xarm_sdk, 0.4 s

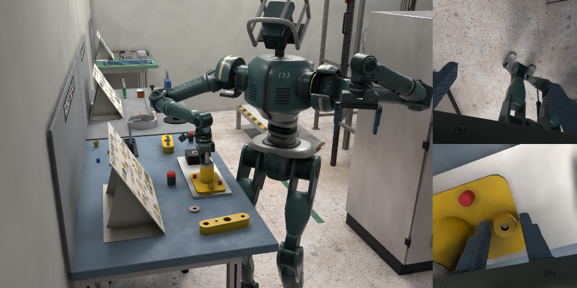R 313 -188 897, 0 0 -100, -77 -64 0, 37. L 311 390 1168, 0 0 -100, 34 -94 0, 110. Base. Camera 1668 674 1608, -81 -48 -35, -51 86 0
right.set_servo_cartesian([313.3, -187.8, 896.6, 179.9, 0.0, -50.5])
right.set_gripper_position(283)
left.set_servo_cartesian([310.8, 390.3, 1168.4, 179.8, 0.1, 19.8])
left.set_gripper_position(850)
base.move(0.0, 0.0, 0.0)

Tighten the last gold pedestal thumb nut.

right.set_servo_cartesian([313.5, -187.9, 896.7, 179.8, 0.0, 1.6])
left.set_servo_cartesian([311.0, 390.2, 1168.5, 179.8, 0.1, 19.8])
base.move(-0.1, 0.0, 0.0)
